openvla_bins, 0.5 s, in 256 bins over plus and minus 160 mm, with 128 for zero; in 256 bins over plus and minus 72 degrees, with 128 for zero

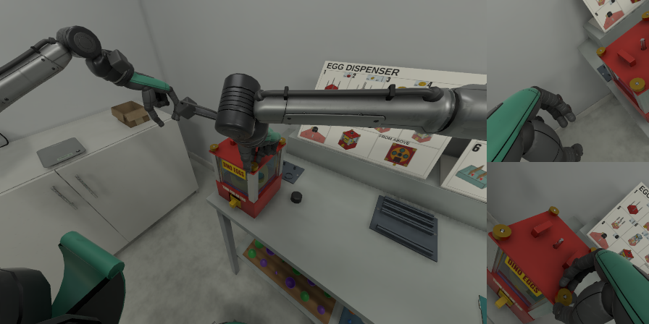R 22 3 432, 1 73 68, 39 -63 67, 24, tips 17 27 124, 24 65 125, 7 68 125, -10 42 57, -22 41 51. L -218 -124 503, 6 76 65, -63 53 -57, 31, tips 15 -24 125, 24 -70 125, 6 -70 125, -10 -41 66, -22 -39 59. Base. Head 25 34. Camera 1309, -5 -76 -65

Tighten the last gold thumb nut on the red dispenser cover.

128 129 125 127 56 61 56 128 129 128 128 128 128 128 127 128 128 128 128 128 128 128 128 128 128 128 128 128 83 128 128 128 128 128 128 128 128 128 128 128 128 128 128 128 128 128 128 128 128
